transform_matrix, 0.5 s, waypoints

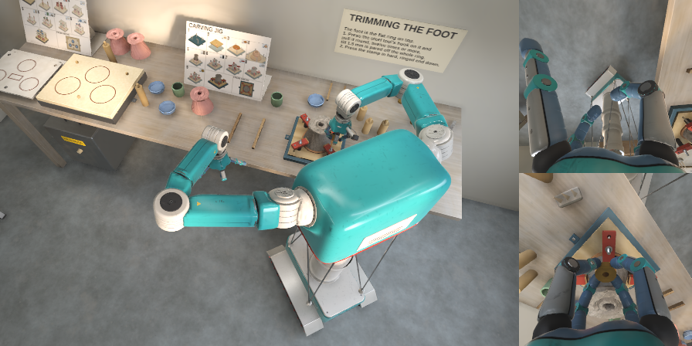R 322 -111 156, 1 0 -100, 66 75 1, 23, tips 0 -18 122, 18 0 122, 0 18 122, -18 0 123. L 352 377 174, 0 1 -100, 100 -5 0, 22, tips 0 18 111, 94 0 110, 0 -17 111, -94 0 110. Base. Camera -308 513 1256, 47 -21 -86, -41 -91 0
right matrix: -0.754 0.657 0.011 0.322 0.657 0.754 0.003 -0.111 -0.006 0.009 -1.000 0.156; gripper: 0.023; thumb: 0.000 -0.018 0.122; index: 0.018 0.000 0.122; middle: 0.000 0.018 0.122; ring: -0.018 0.000 0.123
left matrix: 0.054 0.999 0.001 0.352 0.998 -0.054 0.012 0.377 0.012 0.000 -1.000 0.174; gripper: 0.022; thumb: 0.000 0.018 0.111; index: 0.094 0.000 0.110; middle: 0.000 -0.017 0.111; ring: -0.094 0.000 0.110
base: 0.000 0.000 0.000

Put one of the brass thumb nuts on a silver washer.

right matrix: -0.752 0.659 0.008 0.319 0.659 0.752 0.006 -0.107 -0.002 0.010 -1.000 0.135; gripper: 0.008; thumb: 0.000 -0.008 0.118; index: 0.005 0.000 0.116; middle: 0.000 0.004 0.115; ring: -0.003 0.000 0.115
left matrix: 0.054 0.999 -0.005 0.352 0.999 -0.054 0.003 0.377 0.003 -0.006 -1.000 0.173; index: 0.097 0.000 0.108; ring: -0.097 0.000 0.108
